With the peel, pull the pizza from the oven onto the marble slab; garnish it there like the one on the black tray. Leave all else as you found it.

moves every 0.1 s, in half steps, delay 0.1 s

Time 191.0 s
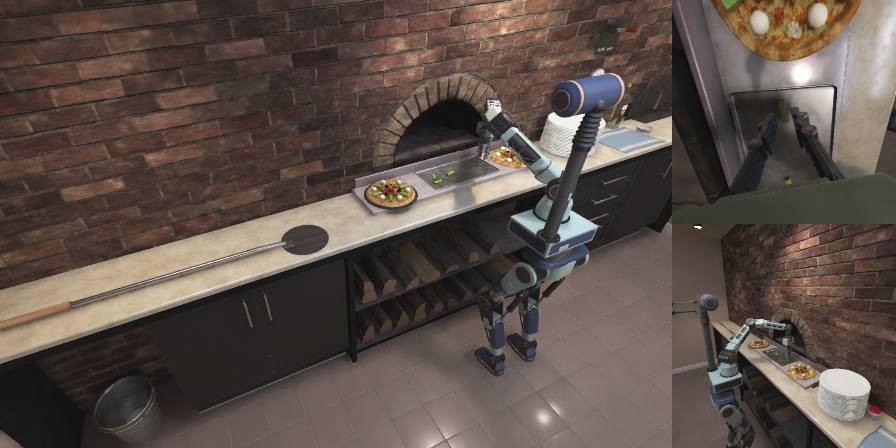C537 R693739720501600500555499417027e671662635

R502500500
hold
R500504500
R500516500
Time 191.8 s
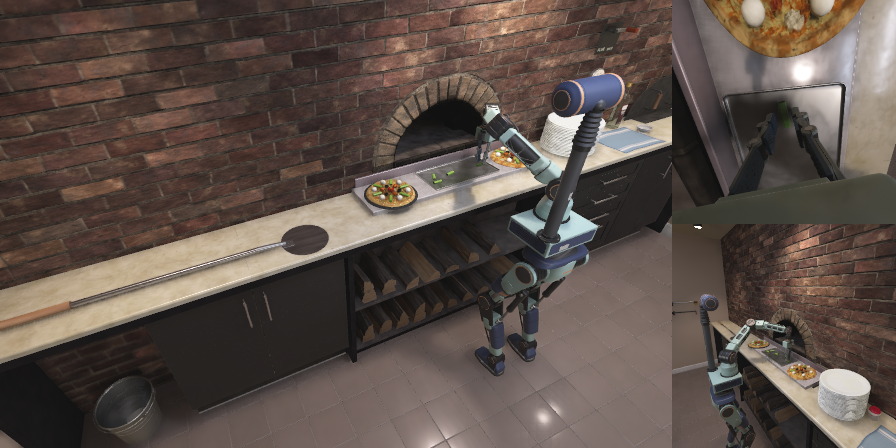C537 R693746720500600500555500416027e670664636

R500508500500500500485
R498502500
R500502500
hold
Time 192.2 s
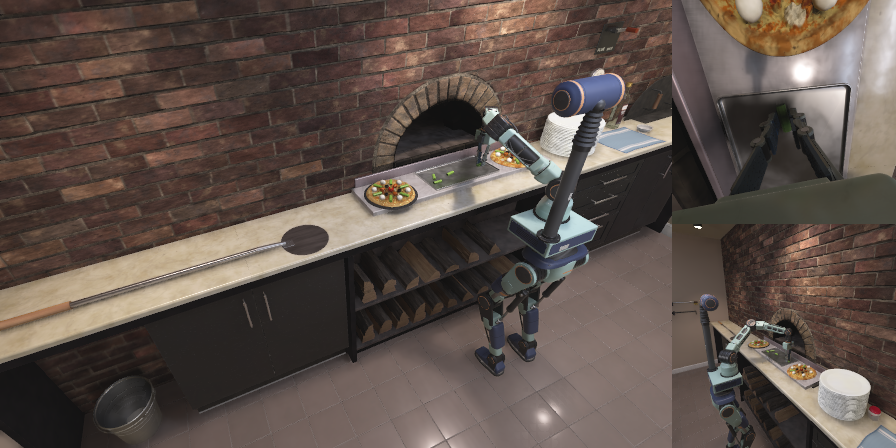C537 R693748720500600500555500416015e670665636

hold
R502482500e497500496
R507462503
R522440510502502500500
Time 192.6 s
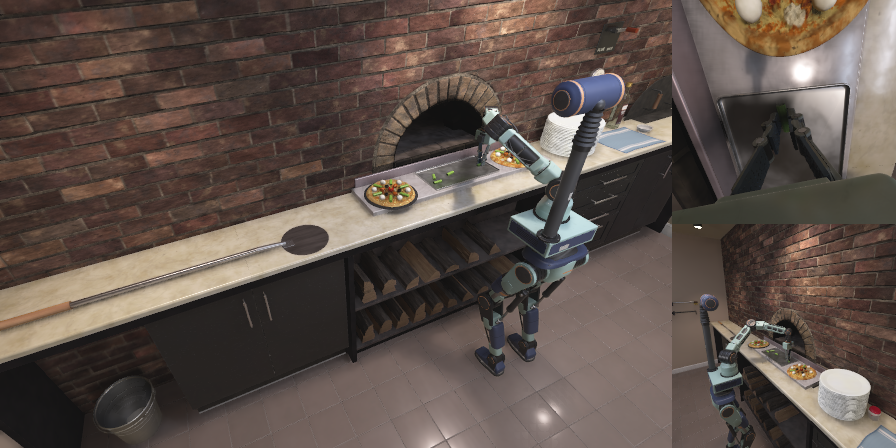C537 R694746720500600500555500416014e670664635

R544432518500506500500
R569448527500506500500
R591472535500506500500e546500546
R599490537500506500500e550510557
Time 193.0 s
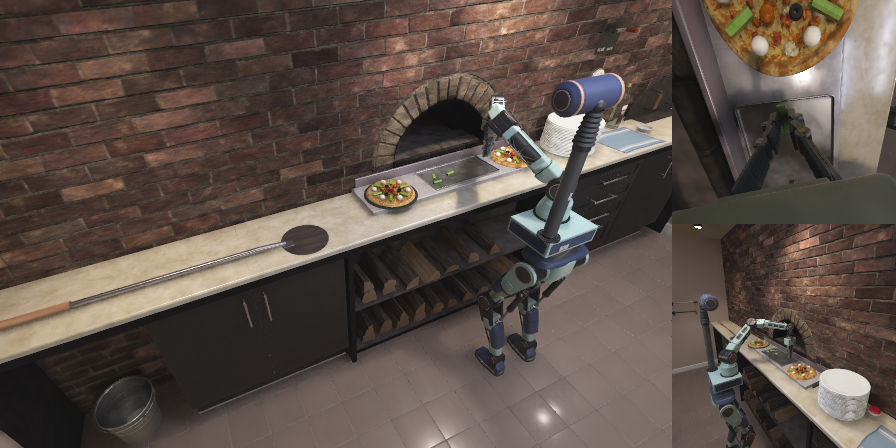C537 R705734724500600500552500414014e678661641

R602500539500508500500e554514556
R599502537500508500500e558516554
R599500537500506500500e562518553
R599500537500506500500e568520552
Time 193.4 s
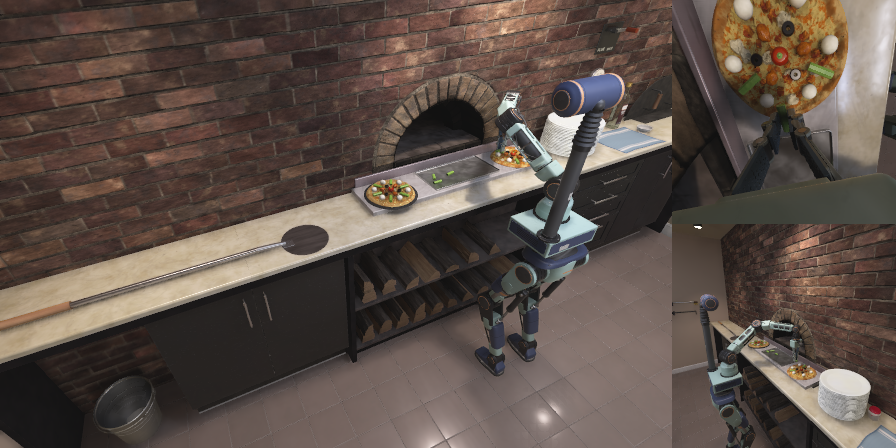C537 R727733732500600500547500412014e691665654

R602502539502508500500e573520548
R599504537502508500500e577526546
R599506537502506500500e582530544
R591526535500506500500e579536539
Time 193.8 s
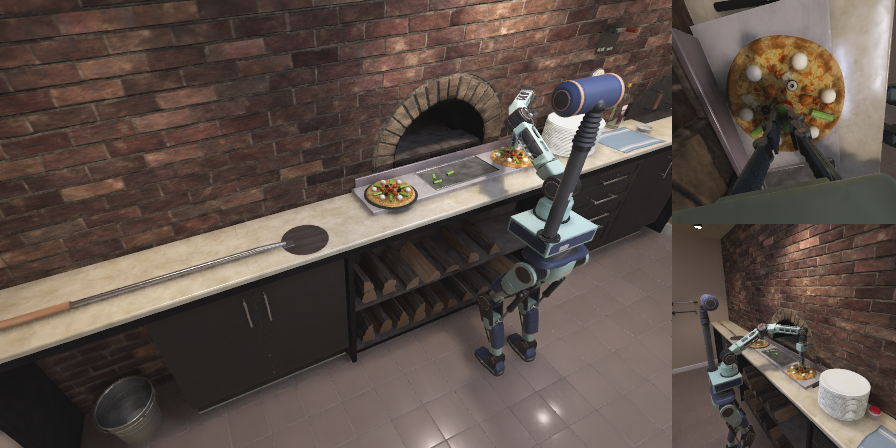C537 R749733740500600500542500409014e709671664

R575544530e564540532
R547554519502502500500
R520548508
R504528501
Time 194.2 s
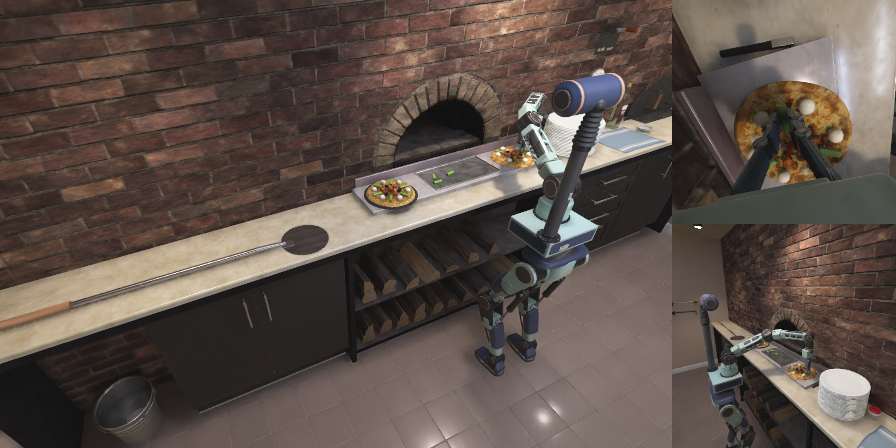C537 R763743745500600499540500408014e718678670

R500510500502500500506
R500502500
hold
hold
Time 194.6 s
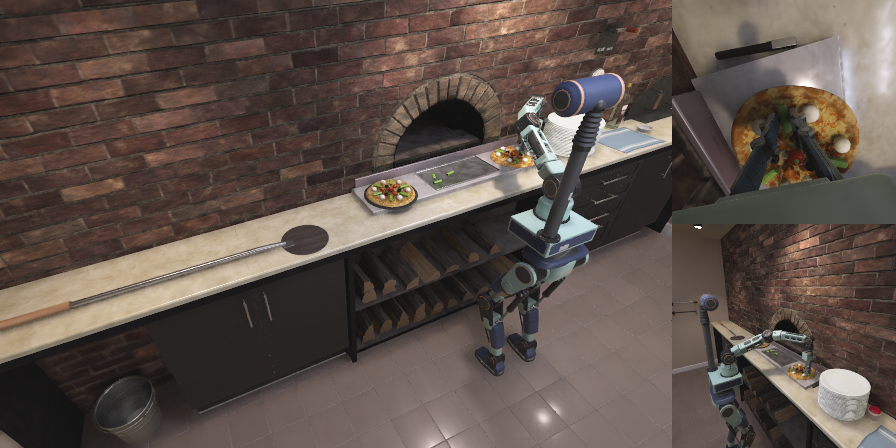C537 R764745745500600500540500408020e718678670

hold
hold
R496482499
R489462496500500500508
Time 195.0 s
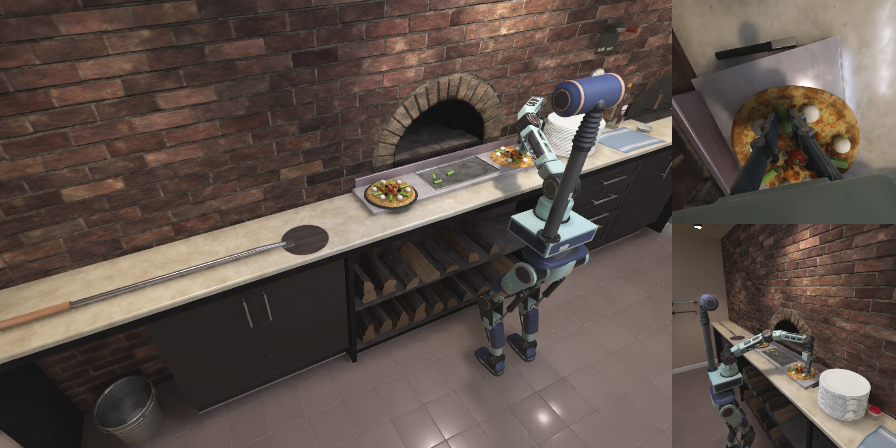C537 R764745745500600500540500408020e718677669

R469446488
R445446479500498500500
R420462469498496500500e432466465
R407482462498494498500e416472460
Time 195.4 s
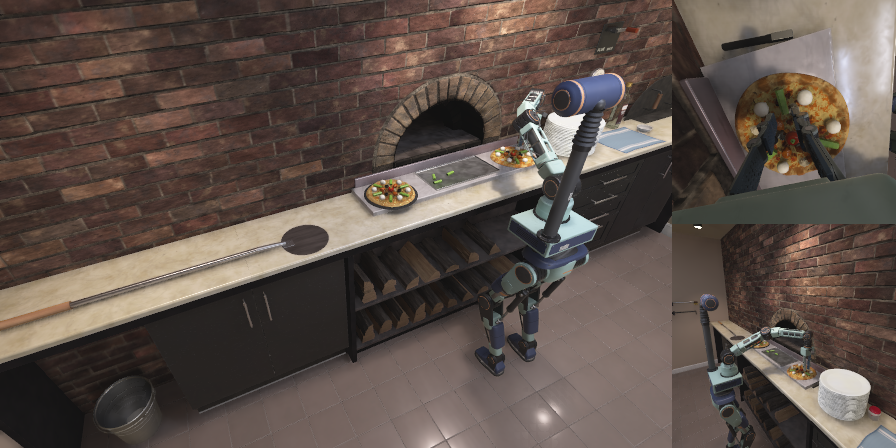C537 R755734742500600501541501409028e709670664

R402496461498494498500e413476454
R402498459500494500500
R402500459500494500500
R402500461498494500500
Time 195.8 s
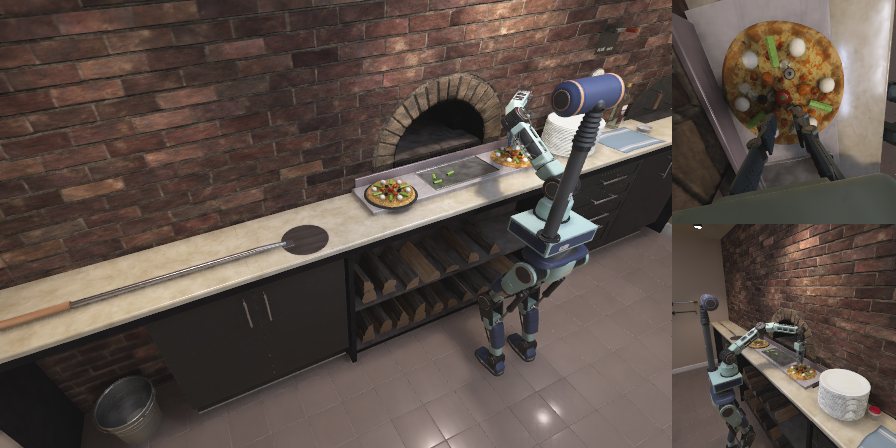C537 R734733733500600501545501411028e691664652

R400500461498494500500e439488449
R402500461498494500500e440492447
R402498461498494500500e448490445
R402498461498494500500e454490446
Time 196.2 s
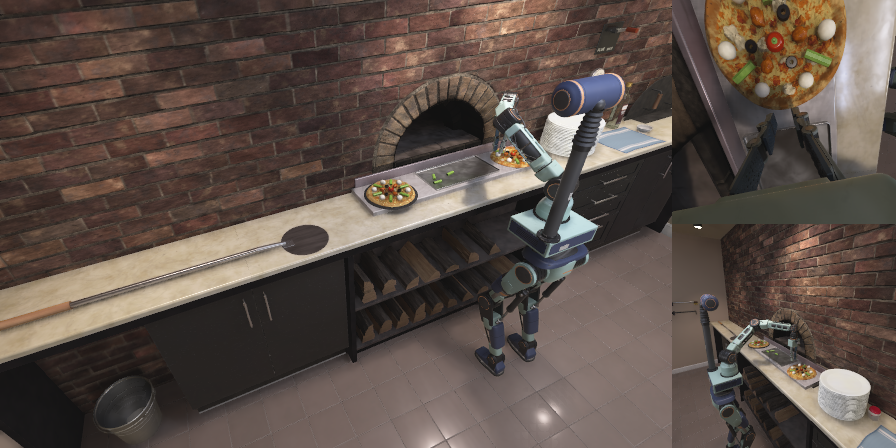C537 R712733725500600501549500413028e678661641

R402500461500494500500e456492446
R402502461500494500500e461494447
R402500461498494500500e463498448
R402500461498494500500e466502452
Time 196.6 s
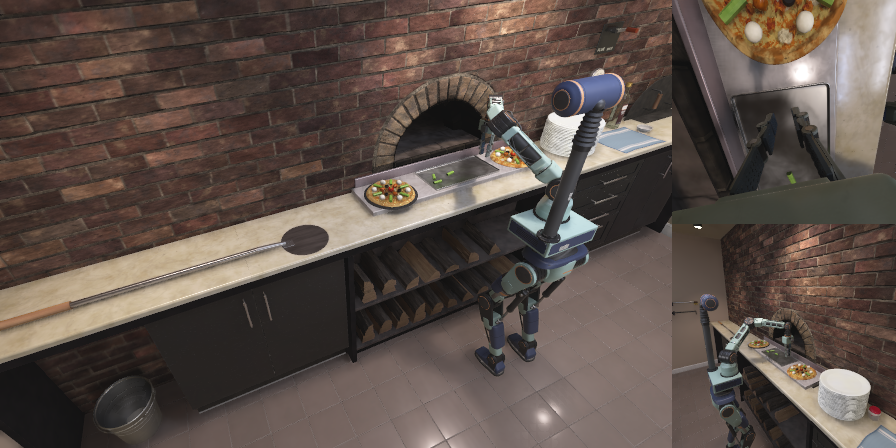C537 R690733716500600501553500415028e669659628

R402500461500494500500e470502451
R400500461500494500500e472502453
R402500461e475504458
R404502460498496502500e476508462
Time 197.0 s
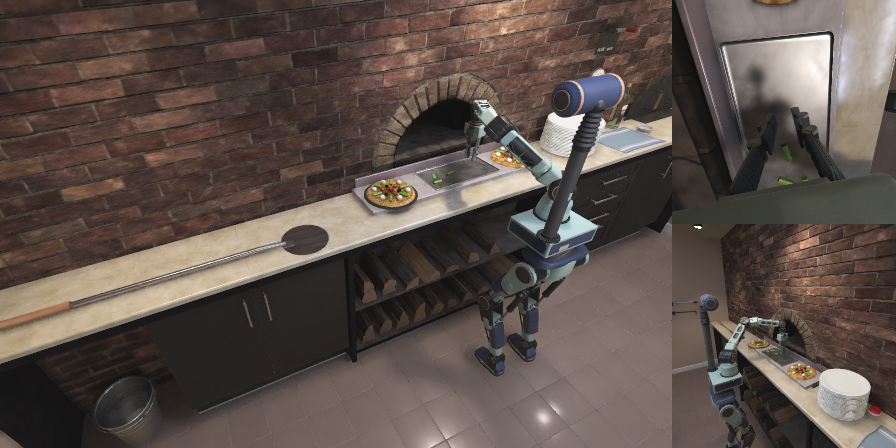C537 R668733707501600501556500417028e662660618

R405510462498494502500e476512464
R411518465500494500500e478514470
R438528474500496500500e482516479
R466534484e485516489
